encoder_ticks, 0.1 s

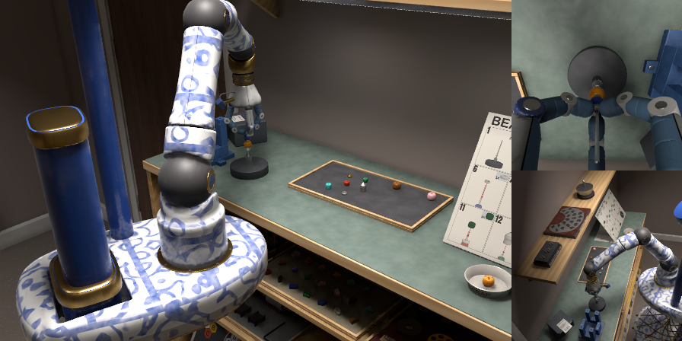R joints -49 28 4 90 -2 62 -26, 365 388 117, 0 0 -100, 18 98 0, 9, tips 0 -12 132, 11 6 132, -11 6 132. Torso joints 553. Base. Camera -231 -987 694, 37 83 -42, 90 -43 -5
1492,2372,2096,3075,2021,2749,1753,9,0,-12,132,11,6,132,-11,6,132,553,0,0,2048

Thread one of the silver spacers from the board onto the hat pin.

1492,2370,2096,3078,2020,2746,1753,0,0,-9,130,5,3,128,-5,3,128,553,0,0,2048
